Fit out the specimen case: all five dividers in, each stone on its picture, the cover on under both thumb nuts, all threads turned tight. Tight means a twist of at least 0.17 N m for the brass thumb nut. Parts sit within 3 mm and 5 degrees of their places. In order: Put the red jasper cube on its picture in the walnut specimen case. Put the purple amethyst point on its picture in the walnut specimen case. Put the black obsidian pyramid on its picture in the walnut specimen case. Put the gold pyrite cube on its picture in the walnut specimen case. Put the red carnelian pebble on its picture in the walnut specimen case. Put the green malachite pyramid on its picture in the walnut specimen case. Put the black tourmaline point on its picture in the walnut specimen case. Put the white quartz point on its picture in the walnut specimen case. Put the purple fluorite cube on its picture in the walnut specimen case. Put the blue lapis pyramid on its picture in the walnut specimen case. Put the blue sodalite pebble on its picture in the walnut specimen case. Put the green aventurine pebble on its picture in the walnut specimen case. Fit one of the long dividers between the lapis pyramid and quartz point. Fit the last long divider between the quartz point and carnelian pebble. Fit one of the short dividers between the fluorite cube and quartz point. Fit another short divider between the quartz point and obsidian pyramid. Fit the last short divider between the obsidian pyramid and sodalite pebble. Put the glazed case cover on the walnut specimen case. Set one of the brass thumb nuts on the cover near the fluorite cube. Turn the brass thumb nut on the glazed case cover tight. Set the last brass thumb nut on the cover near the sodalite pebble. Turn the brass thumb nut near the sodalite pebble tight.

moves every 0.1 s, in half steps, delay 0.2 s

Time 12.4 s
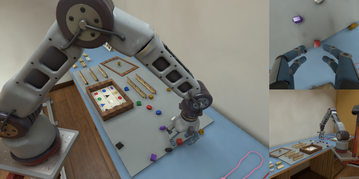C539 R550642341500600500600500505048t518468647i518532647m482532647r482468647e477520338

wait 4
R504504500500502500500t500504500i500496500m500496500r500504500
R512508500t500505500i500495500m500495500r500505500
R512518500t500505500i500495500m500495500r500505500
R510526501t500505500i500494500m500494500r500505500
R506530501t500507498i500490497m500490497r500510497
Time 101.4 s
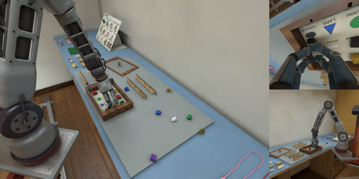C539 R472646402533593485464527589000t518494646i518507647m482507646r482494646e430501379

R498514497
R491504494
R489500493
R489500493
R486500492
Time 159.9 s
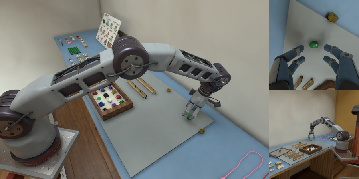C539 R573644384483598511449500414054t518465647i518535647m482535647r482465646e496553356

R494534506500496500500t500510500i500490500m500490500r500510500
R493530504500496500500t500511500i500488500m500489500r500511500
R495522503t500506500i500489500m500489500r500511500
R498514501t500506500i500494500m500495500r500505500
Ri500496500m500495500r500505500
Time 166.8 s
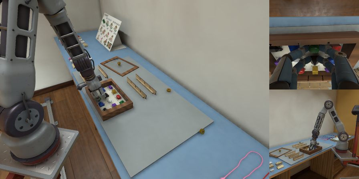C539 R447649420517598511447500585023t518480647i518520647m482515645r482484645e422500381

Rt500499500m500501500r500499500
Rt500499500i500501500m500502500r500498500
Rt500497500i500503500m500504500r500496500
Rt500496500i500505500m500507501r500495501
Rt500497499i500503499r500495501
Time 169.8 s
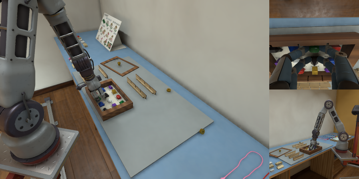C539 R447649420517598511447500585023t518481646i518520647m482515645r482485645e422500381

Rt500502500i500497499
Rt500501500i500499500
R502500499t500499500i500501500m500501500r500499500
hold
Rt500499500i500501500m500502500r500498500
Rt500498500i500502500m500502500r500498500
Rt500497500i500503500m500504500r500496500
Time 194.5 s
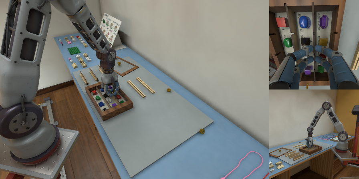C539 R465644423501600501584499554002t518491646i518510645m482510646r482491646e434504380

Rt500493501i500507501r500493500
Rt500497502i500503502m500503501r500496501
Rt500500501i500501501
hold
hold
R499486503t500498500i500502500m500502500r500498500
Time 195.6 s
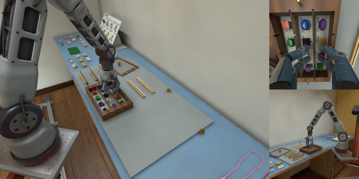C539 R463638427501600501584499554027t518478647i518522647m482522647r482478647e429501378

R439486590
R438494593
R438500593
R438500593
R436502594499502503500
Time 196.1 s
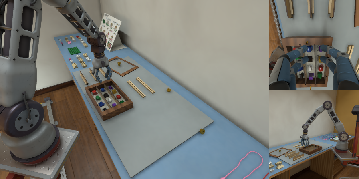C539 R446632452501600500584499554034t518475647i518525647m482525647r482475647e421504388

R436502594
R438508593
R440514589
R447528581
R454536566
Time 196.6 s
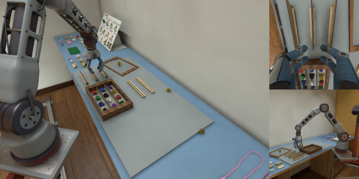C539 R430634475500600500585500553034t518475647i518525647m482525647r482475647e414514404

R469538545
R483530525
R493516511
hold
hold
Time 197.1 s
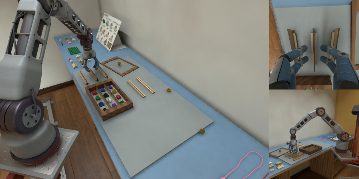C539 R421642488500600500585500553034t518475647i518525647m482525647r482475647e411523413

hold
hold
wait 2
R499510503t500504500i500496500m500496500r500504500
R498518504t500505500i500495500m500495500r500505500
R498524504t500505500i500495500m500495500r500505500
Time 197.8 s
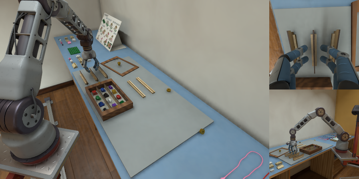C539 R421643489500600500585500553030t518477647i518523647m482524647r482477647e411523414

R498522501t500505500i500495500m500494500r500505500
R500518500t500505500i500495500m500495500r500505500
R500508500t500505500i500495500m500494500r500505500
R500504500t500505500i500495500m500494500r500506500
Rt500505500i500495500m500494500r500506500
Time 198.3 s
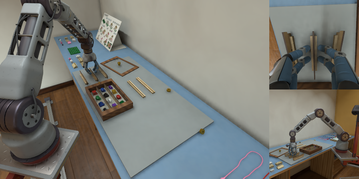C539 R420648489500600500585500553015t518485647i518516647m482516647r482484647e411526416

Rt500505500i500495500m500494500r500506500
R500498500499500498500t500505500i500495500m500494500r500506500
Rt500505500i500495500m500494500r500506500
Rt500505500i500495500m500494500r500506500
Rt500500499i500495500m500499499r500501499
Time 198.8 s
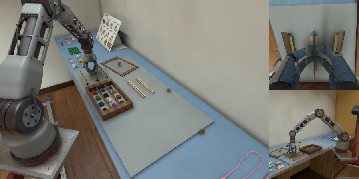C539 R420648489500600500585500553002t518491647i518510647m482509647r482491647e411526416

R500498500t500507497i500491496m500489495r500510495
R500488500t500517490i500476486m500474484r500525485
R502472496t500527483i500465475m500463474r500537474
R506450491500506500500t500528482i500463473m500461472r500539472
R511434484500514500500t500527483
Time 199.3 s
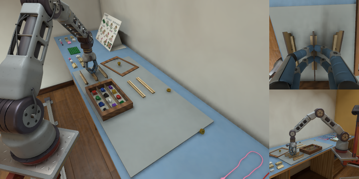C539 R421643488500600500585500553000t518493646i518507646m482507646r482493646e411524415

R518432472500522500500
R527442457498528501500r500538473
R540458440498536501500
R550472426498544501500
R555486418498550501500
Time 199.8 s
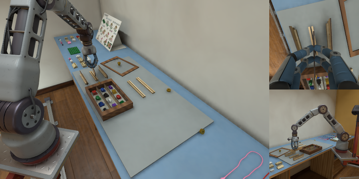C539 R428629477500600500596500529000t518494646i518507646m482507646r482493646e413513403

R556496413498554501500
R558500412498554501500
R558498412497554499500
R556498413497554499500
R556500413496554500500
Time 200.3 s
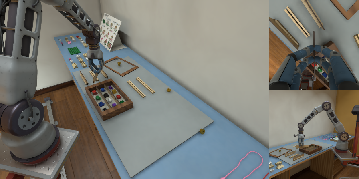C539 R442627456498600499599502484000t518494646i518507646m482507646r482493646e420504388

R557500415496554500500
R556500413497552499500
R558500412497552499500
R558502412497550499500
R556504416497546499500
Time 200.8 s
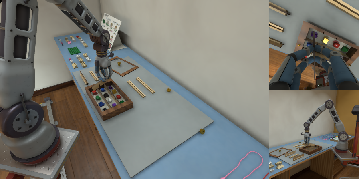C539 R460628430497600499576502435000t518494646i518507646m482507646r482493646e425499375

R552510420497540499500
R544520435497528499500
R532528449497518499500
R520528468
R511522484
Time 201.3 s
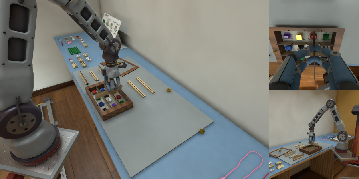C539 R471632413496600498555501417000t518494646i518507646m482507646r482493646e432498368

R504514495500500500500
hold
hold
hold
hold
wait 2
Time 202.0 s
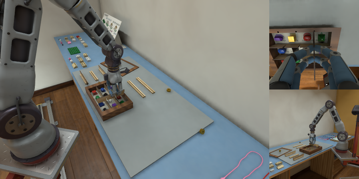C539 R472635411496600498554501416000t518494646i518507646m482507646r482493646e434499369

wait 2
R501502497499500498500
R502504496
R501508497499500498500
R502512499i500463472m500462473
R500510500
R500508500501500497500
R500508500502500496500
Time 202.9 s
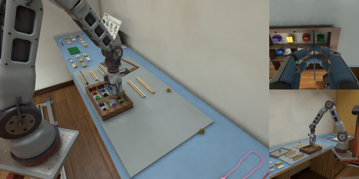C539 R473637410497600497554499416000t518494646i518507646m482507646r482493646e435499370

R500510500502500496500
R500512500502500496500
R498516501502500496500
R500516500
R500514500500500500500
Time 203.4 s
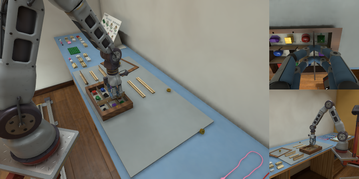C539 R472640410501600499554499416000t518493646i518507646m482507646r482493646e435500371

R501508502
hold
R499504503
hold
R500504504
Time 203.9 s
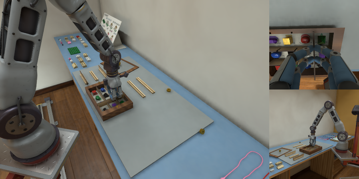C539 R472641410501600499554499416000t518494646i518507646m482507646r482493646e436500372

R500504504
R499504506
hold
R501504502t500526484r500537474
R502504499502500499500
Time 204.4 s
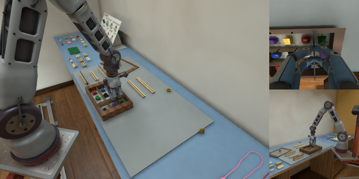C539 R472642410501600499554499416000t518494645i518507646m482507646r482494646e436501372

hold
hold
hold
hold
hold
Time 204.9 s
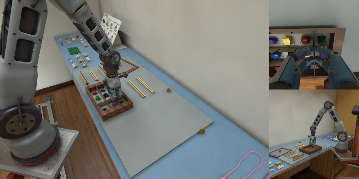C539 R472642410501600500554499416000t518494646i518507646m482507646r482494646e436501372

R500500500
hold
R500504500
R500508500
hold
R500502500
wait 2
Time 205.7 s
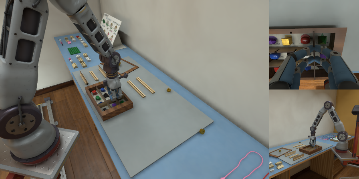C539 R472643410501600500554499416000t518494646i518507646m482507646r482494646e437501373

hold
R500504500
R500508500498500501500
R500510500
R500510500
R500510500
hold
R500502500
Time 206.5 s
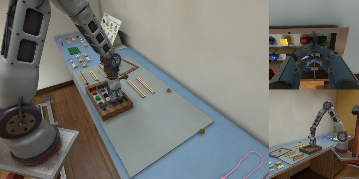C539 R472646410501600499554499416000t518494646i518507646m482507646r482494646e438502375

R500500500
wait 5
Rt500515492i500477487m500477488r500523488
R500498500t500501499i500497499m500497499r500503499
R500496500t500499500i500501500m500501500r500499500
R500496500
R500496500t500500499m500500499r500500499
Rt500500499i500500499m500500499r500500499
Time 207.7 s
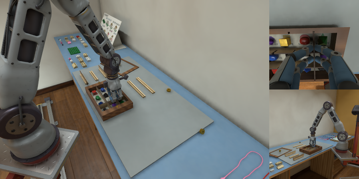C539 R472645410501600499554499416002t518491646i518509646m482509647r482491647e438502374

R500498500t500496499i500503499m500503499r500497499
Rt500493501i500507500m500507500r500493500
Rt500493501
Rt500497501i500504501r500496501
R500498500t500498500i500503500m500503500r500497500
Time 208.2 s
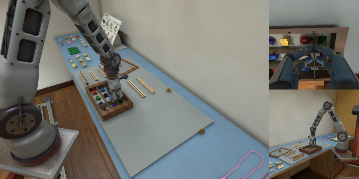C539 R472645410501600499554499416014t518484646i518515646m482515646r482485646e437502374

R501490502t500498500i500503500m500503500r500497500
R502478503500496500500m500502500
R506472510500476500500
R512470516501452502500
R513470518501436502500
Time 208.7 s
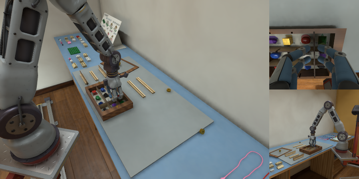C539 R473640412501600499564499423020t518482646i518518646m482518646r482482646e436500372

R515472517500430500500
R513476518500426500500
R514478519501426502500
R514478519501426502500
R514476519501428502500
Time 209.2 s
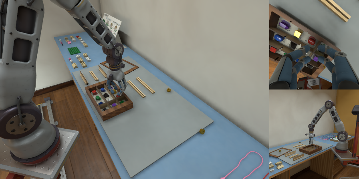C539 R477633416501600500596499473020t518482646i518518646m482518646r482482646e434499371

R513478518500444500500
R511482514500462500500
R508488509500480500500
hold
R500500500
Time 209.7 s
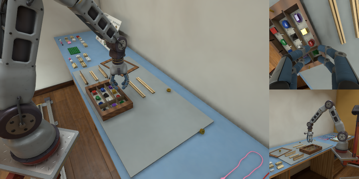C539 R480628420500600500598500518020t518482646i518518646m482518646r482482646e434499371

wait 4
Rt500503501i500499501m500500501r500501501
Rt500516501i500495502m500500505r500506502
Rt500536497i500499508m500494506r500506506
Rt500551485i500493508m500491507r500507508
Rt500541484i500493506r500506506
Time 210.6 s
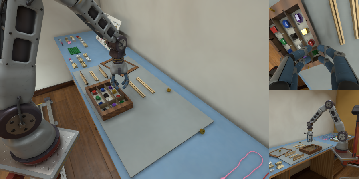C539 R480628420500600500598500517000t518506647i518518652m482517652r482485651e434499371

Rt500526487
Rt500517488i500482499r500504500
Rt499508494i500488499r500503499
Rt495504495i500473490m500489491r500508492
Rt488492499i500476475m500495476r500504476
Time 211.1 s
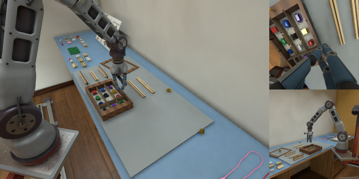C539 R480628420500600500598500517000t518519646i518529658m482509655r482492655e434499371

Rt486485500i500482458m500502460r500501460
Rt488483501i500488460m500504463r500496460
Rt495490500i500497472m500504476r500495474
Rt496493500i500504488m500500487
Rm500503495r500497497
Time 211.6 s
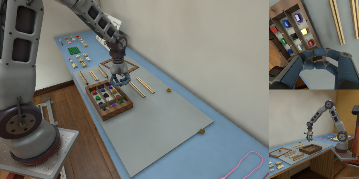C539 R480628420500600500598500517000t502502646i518511614m482509612r482491610e434499371

Ri500501496m500502497
R500508500r500499499
R500520500t500499502
R500536500t500501501
R500552500t500499501
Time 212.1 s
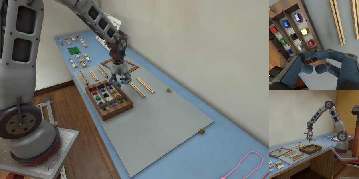C539 R480631420500600500598500517000t500498647i518512609m482511608r482489609e435500372

R500556500t500502500i500499499
R500546500
R500526500
R500510500
hold
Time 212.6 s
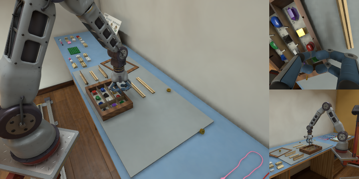C539 R480642420500600500598500517000t500500647i518511608m482511608r482489609e440505377

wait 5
R500508500
R500516500
R500518500
R500516500
R500512500
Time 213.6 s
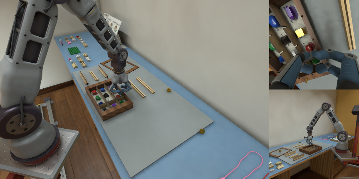C539 R480644420500600500598500517000t500500647i518511608m482511608r482489609e442506379

R500508500
hold
hold
hold
hold
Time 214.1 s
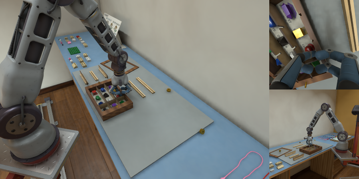C539 R480646420500600500598500517000t500500647i518511608m482511608r482489609e443507380

hold
R500502500
hold
R500502500
hold
R500502500
hold
R497502499
Rt501499500
Rt501498500
hold
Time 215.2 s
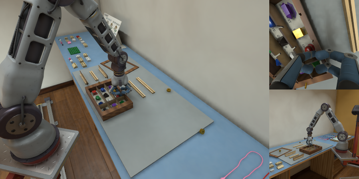C539 R479647420500600500598500517000t500501647i518511608m482511608r482489609e443507380

Rt500498500
hold
hold
hold
R500498500
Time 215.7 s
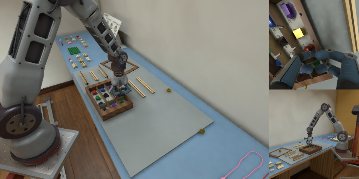C539 R479647420500600500598500517000t501499646i518511608m482511608r482489609e443507380

R500492500t499500501
R501486502
R503480501t500501500
R502478499
R500480500
R500488500
